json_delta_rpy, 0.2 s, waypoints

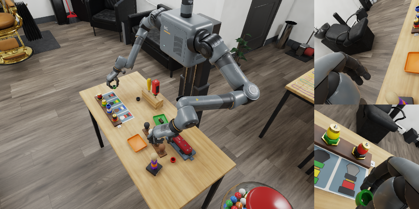R 372 -405 67, -10 4 -99, 96 -27 -11, 26, tips 17 24 123, 25 66 125, 6 66 125, -13 41 58. L 469 370 288, 0 0 -100, -76 65 0, 58, tips 17 -10 124, 27 -84 125, 6 -85 125, -13 -40 66. Base. Camera 814 811 1064, -42 -59 -69, -82 57 1

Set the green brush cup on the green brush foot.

{"right": {"position": {"x": 42.8, "y": 33.2, "z": 16.5}, "rotation": {"roll": 0.2, "pitch": -0.2, "yaw": 9.2}, "grip": 0.11, "thumb": {"thumb_x": 1.0, "thumb_y": 14.5, "thumb_z": -3.0}, "index": {"index_x": -0.5, "index_y": -6.5, "index_z": -2.0}, "middle": {"middle_x": 0.0, "middle_y": -7.9, "middle_z": -2.9}, "ring": {"ring_x": 0.1, "ring_y": 0.4, "ring_z": -0.8}}, "left": {"position": {"x": 0.1, "y": -0.1, "z": -0.1}, "thumb": {"thumb_x": 0.0, "thumb_y": -0.1, "thumb_z": 0.0}, "index": {"index_x": 0.0, "index_y": -0.2, "index_z": 0.0}, "middle": {"middle_x": 0.0, "middle_y": -0.5, "middle_z": 0.1}, "ring": {"ring_x": -0.2, "ring_y": -0.4, "ring_z": -0.5}}}
